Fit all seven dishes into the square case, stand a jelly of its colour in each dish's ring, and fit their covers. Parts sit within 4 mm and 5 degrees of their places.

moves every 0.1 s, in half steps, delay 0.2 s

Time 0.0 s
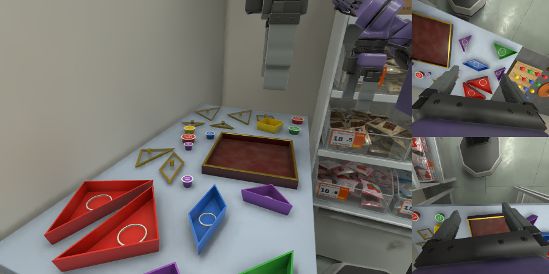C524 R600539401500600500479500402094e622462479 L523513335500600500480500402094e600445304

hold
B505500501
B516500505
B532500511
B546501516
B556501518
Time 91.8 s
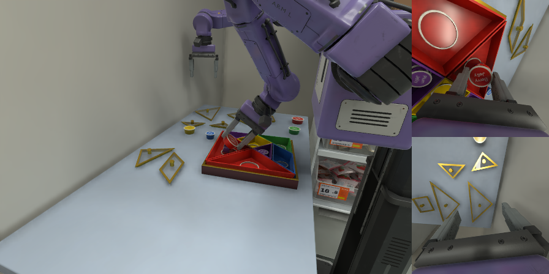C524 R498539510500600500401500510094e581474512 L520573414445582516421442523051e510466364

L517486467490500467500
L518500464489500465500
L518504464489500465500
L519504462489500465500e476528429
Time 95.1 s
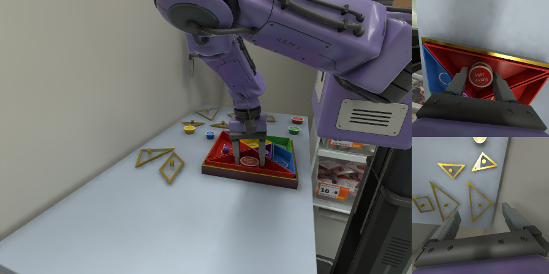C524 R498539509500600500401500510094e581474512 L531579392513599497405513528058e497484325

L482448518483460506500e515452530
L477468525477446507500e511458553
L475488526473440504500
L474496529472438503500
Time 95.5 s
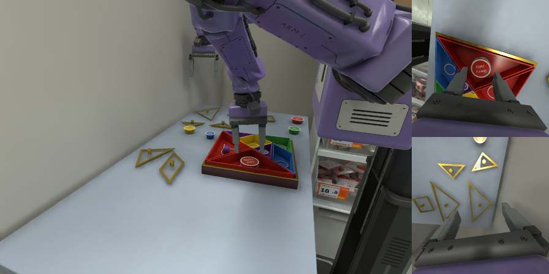C524 R498539509500600500401500510094e581474512 L530569393511599494402512515058e500476326

L476498528471438501500
L476496528470438499483
L478496527471438496500e506496557
L478496529474438493500e502504548
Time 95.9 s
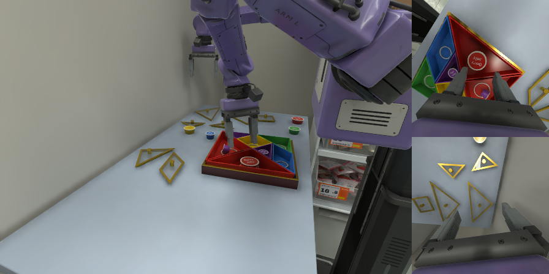C524 R498539509500600500401500510094e581474512 L525568398514597482403509478058e501471338

L481496529475438490500e499510543
L479496530476438487500e498512541
L480496532477438485500e497518535
L481496534478438482500e495522529
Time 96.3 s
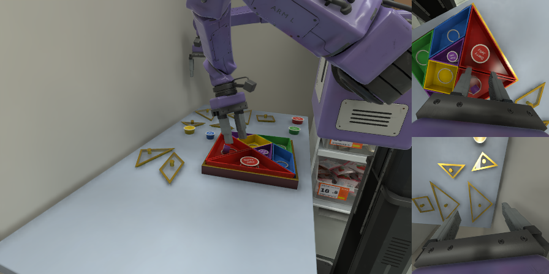C524 R498539509500600500401500510094e581474512 L522567402524593473416506447041e502470347

L483496533479440481500e491526522
L483496533481440480500e488530517
L483506533485444478500
L484514530488450481500
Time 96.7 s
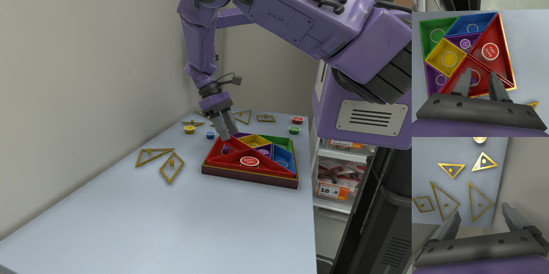C524 R498539509500600500401500510094e581474512 L518566408545585473445503416041e501474353

L488524521493466486500
L495526512496482493500
L500522504
hold
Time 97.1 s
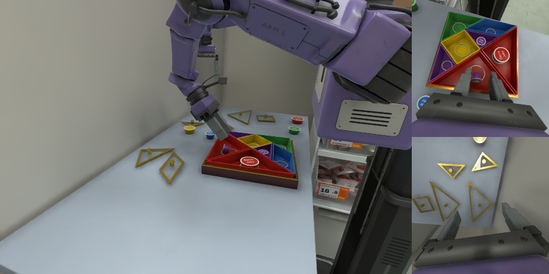C524 R498539509500600500401500510094e581474512 L516568414561577483473500404041e499479355

hold
L500502500
hold
hold
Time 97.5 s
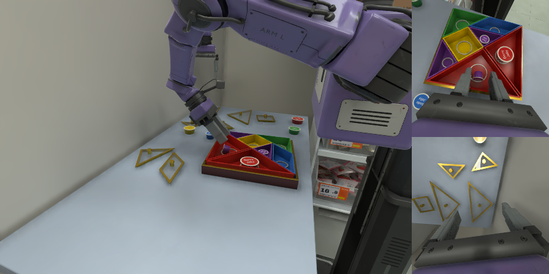C524 R498539509500600500401500510094e581474512 L516571414562577484475500403041e499482356

L500510500500498500500
L501520502500496500500
L501534502
L501542502500496500500
L501538502
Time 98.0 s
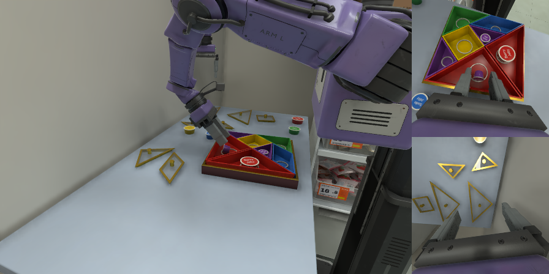C524 R498539509500600500401500510094e581474512 L516573414563576485476500403041e498482356

L500528500
L500514500
hold
L500502500
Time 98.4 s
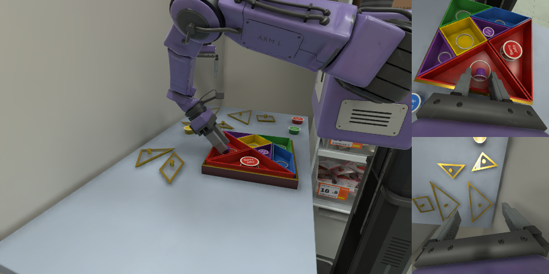C524 R498539509500600500401500510094e581474512 L516579415563576486478500402041e498486358

hold
L500502500500500500486
hold
hold
L499500498
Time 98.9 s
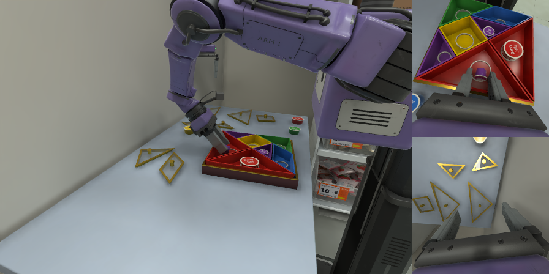C524 R498539509500600500401500510094e581474512 L516580415563577486478500402029e498486358

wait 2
L500484500
L500464500501502502500e502482486
L498438501502506504500
L496428502503512510500
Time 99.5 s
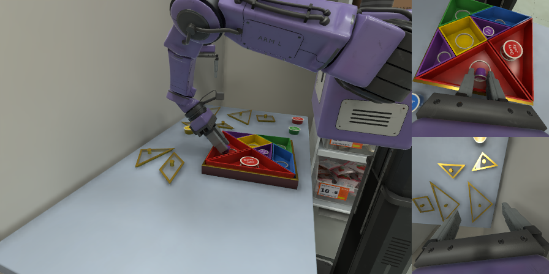C524 R498539509500600500401500510094e581474512 L516579415563576486478500402030e498486358

L491440504505522520500
L487464506509534527500
L483488506512542532500
L479498508514546533500
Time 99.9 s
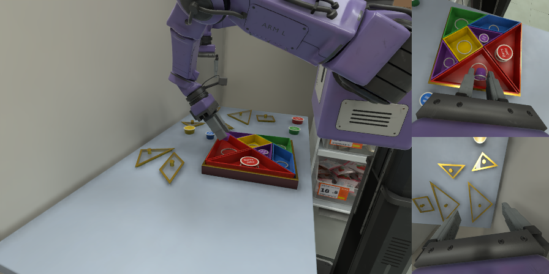C524 R498539509500600500401500510094e581474512 L515568415555581483470500405030e500479355

L479502508519546533500
L479502508520546532500e512474492
L479502508524546530500e507478483
L479500508526546530500e506478477
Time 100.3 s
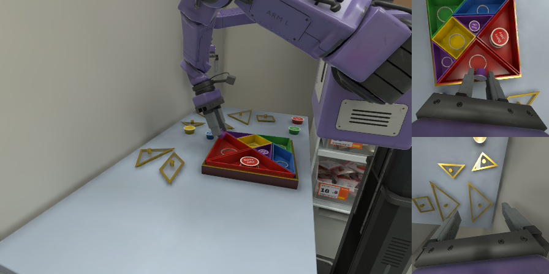C524 R498539510500600500401500510094e581474512 L511567416533592479445500416030e503473358

L479502508528544529500e504480471
L480502510529544528500e500484464
L480502510532544524500
L480502510533546522500
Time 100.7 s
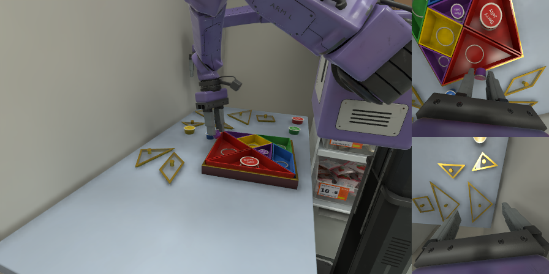C524 R498539509500600500401500510094e581474512 L508568418511599487425500434030e505469354

L479500508534546519500
L480500510533546517500
L480502510534546514500
L478502511538544513500e481536425
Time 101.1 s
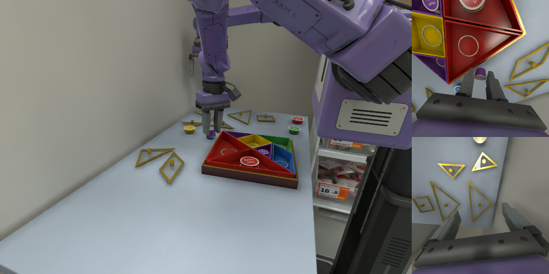C524 R498539509500600500401500510094e581474512 L504568419498600506410500457030e504468347

L478502511538544510500e479548417
L480502510539544507500
L480502510538546505500
L481502512538546501500
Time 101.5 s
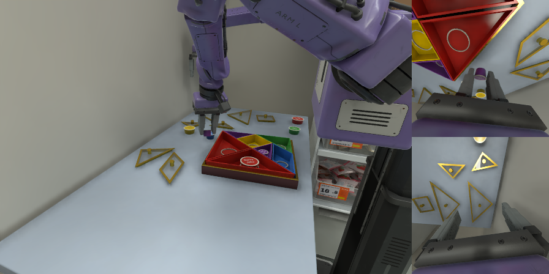C524 R498539509500600500401500510094e581474512 L501568421495596528402500482030e501473335

L481502512539546498500
L481508512538544497500
L482530509534538497500
L486552507527532496500
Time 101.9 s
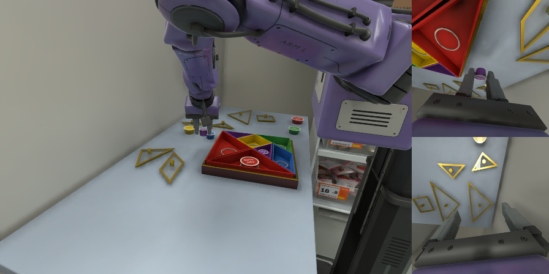C524 R498539509500600500401500510094e581474512 L498569423505587550400501510030e498484321

L491558504517520498500
L495546503
L500528500
L502514499
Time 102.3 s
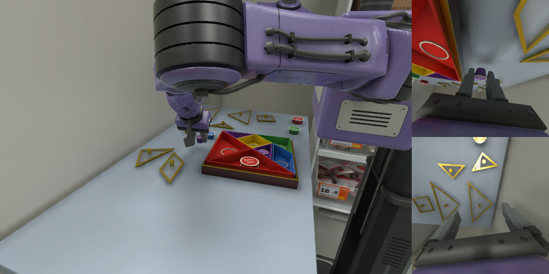C524 R498539509500600500401500510094e581474512 L495576425517578560404500527030e497499315

hold
hold
hold
L500508500e500514496
L500514500e500518496
